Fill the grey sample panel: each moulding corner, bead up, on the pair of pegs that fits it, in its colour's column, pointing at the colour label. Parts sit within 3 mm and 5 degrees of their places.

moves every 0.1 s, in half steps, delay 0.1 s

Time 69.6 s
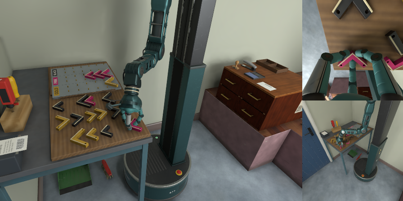C533 R486645425500600500512500599017t500484653i514508652m484509652e510586504

R499468502
R498462506
R485466520500498500500i486492492
R468474538
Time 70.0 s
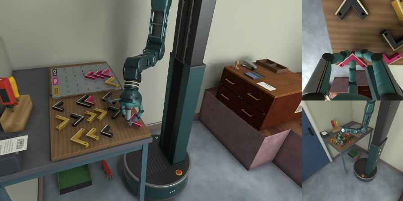C533 R485637427500600500511500599016t500485652i514508651m485509652e510586506

R444486565
R424496589500502500500
R417500601t500515492i485491491m519488489
R416500603t500516491i483490489m521487487
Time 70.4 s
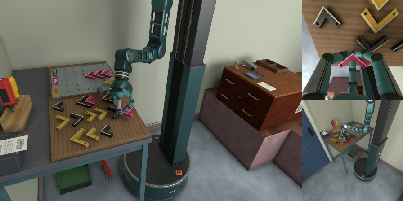C533 R470636444500600499512501599016t500485652i514508651m485509652e513587513

R414500602t500518490i480489487m523486485
R415500601t500519490i479488487m524485485
R414502602
R414502602m524485485
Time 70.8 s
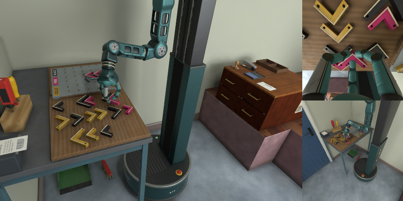C533 R452636466500600499512501599015t500485652i513508651m485509652e512587514

R412500602
R412500603
R412500603m524485484
R414500602
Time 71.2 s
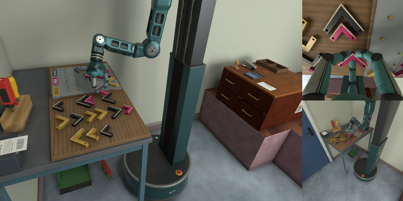C533 R434636488500600498512501599015t500485652i513508651m485509652e501586514

R414500602i480489487m524485484
R414500604i480489487m524485484
R414500604i480489487m524485484
R415498601i480489487m524485484
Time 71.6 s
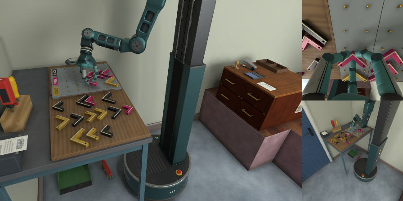C533 R415636510500600499512501599015t500485652i513508651m485509652e483581520

R424498591i480489487m524485484
R433498580i480489487m523485484
R450500561i480489487m523485484
R467502542i480489487m523484484
